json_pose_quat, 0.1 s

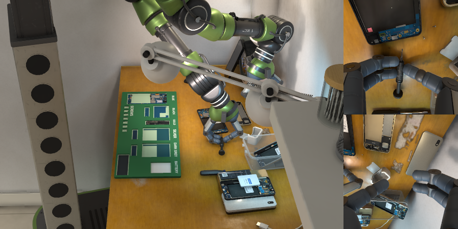R 555 -139 107, 14 -7 -99, 97 22 12, 36, tips 0 -27 130, 12 26 130, -12 26 131. L 406 -182 1, -2 -6 -100, 93 -36 0, 6, tips 0 12 129, 12 -11 130, -12 -12 131. Base. Camera -116 -1398 1054, 23 78 -58, 96 -28 0
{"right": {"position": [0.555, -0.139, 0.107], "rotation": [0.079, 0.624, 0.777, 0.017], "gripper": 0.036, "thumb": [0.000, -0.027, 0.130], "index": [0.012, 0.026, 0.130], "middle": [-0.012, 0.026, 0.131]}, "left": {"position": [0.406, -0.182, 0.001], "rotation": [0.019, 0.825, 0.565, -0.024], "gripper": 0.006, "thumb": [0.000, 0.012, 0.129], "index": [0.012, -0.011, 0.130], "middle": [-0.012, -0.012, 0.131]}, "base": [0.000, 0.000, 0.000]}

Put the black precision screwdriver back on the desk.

{"right": {"position": [0.555, -0.138, 0.107], "gripper": 0.037, "thumb": [0.000, -0.027, 0.129]}, "left": {"position": [0.406, -0.182, 0.002], "gripper": 0.004, "thumb": [0.000, 0.012, 0.130], "index": [0.012, -0.010, 0.130], "middle": [-0.012, -0.011, 0.131]}}
